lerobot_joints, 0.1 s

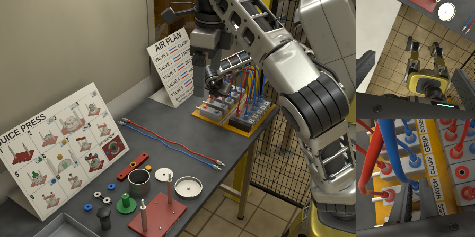R joints 95 51 -117 84 -111 97 -41, 459 -450 111, -16 -62 -77, -97 25 0, 12. L joints 162 22 -128 68 149 -115 36, 361 181 564, 0 0 -100, 0 -100 0, 110. Torso joints 468. Base. Camera 183 828 952, 28 -75 -60, -93 -36 0
{"right_j1.pos": 94.8, "right_j2.pos": 50.7, "right_j3.pos": -116.6, "right_j4.pos": 83.6, "right_j5.pos": -111.1, "right_j6.pos": 97.3, "right_j7.pos": -40.9, "right_grip.pos": 10, "left_j1.pos": 162.0, "left_j2.pos": 22.4, "left_j3.pos": -128.0, "left_j4.pos": 67.6, "left_j5.pos": 149.0, "left_j6.pos": -115.0, "left_j7.pos": 35.8, "left_grip.pos": 100, "t1.pos": 467.5, "forward.pos": 0.0, "left.pos": 0.0, "turn_left.pos": 0.0}

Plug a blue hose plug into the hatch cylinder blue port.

{"right_j1.pos": 92.8, "right_j2.pos": 50.2, "right_j3.pos": -116.9, "right_j4.pos": 82.4, "right_j5.pos": -111.8, "right_j6.pos": 95.4, "right_j7.pos": -40.6, "right_grip.pos": 0, "left_j1.pos": 162.0, "left_j2.pos": 22.4, "left_j3.pos": -128.0, "left_j4.pos": 67.6, "left_j5.pos": 149.0, "left_j6.pos": -115.0, "left_j7.pos": 35.8, "left_grip.pos": 100, "t1.pos": 467.5, "forward.pos": 0.0, "left.pos": 0.1, "turn_left.pos": 0.0}
